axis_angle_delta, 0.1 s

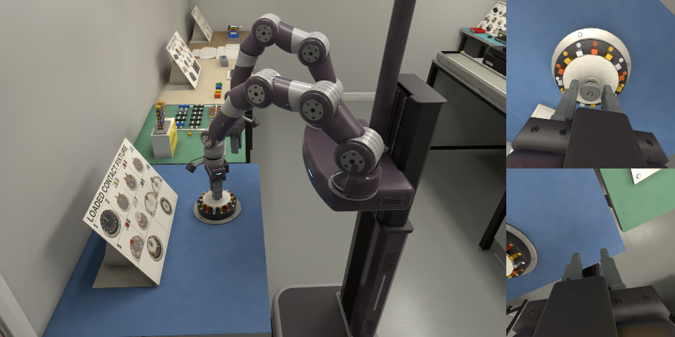R 376 -303 121, -1 0 -100, -32 -95 0, 33. L 452 -68 84, 1 -1 -100, -32 95 -1, 40. Base. Camera 374 963 877, -4 -83 -56, -100 5 0

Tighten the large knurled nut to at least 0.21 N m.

right position: 0.0 0.0 0.0; rotation: -1.00 -0.04 -0.04 0.1
left position: 0.0 0.0 0.0; rotation: 0.00 0.00 1.00 27.5; gripper: 4.1
base: 0.0 0.0 0.0
